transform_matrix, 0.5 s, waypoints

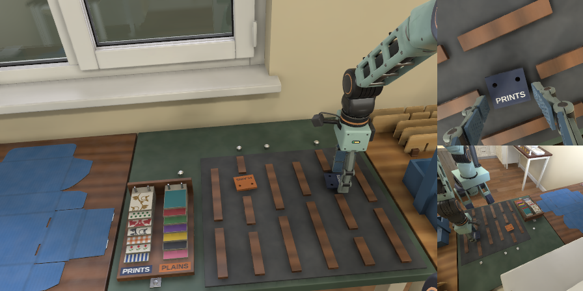R 500 -246 37, 1 1 -100, 88 -47 0, 68. Camera -15 299 703, 73 -28 -62, -40 -91 -5
matrix: 0.466 0.885 0.005 0.500 0.885 -0.466 0.006 -0.246 0.008 0.002 -1.000 0.037; gripper: 0.068

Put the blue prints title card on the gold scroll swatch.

matrix: 0.466 0.885 0.006 0.500 0.885 -0.466 -0.001 -0.247 0.002 0.006 -1.000 0.037; gripper: 0.046
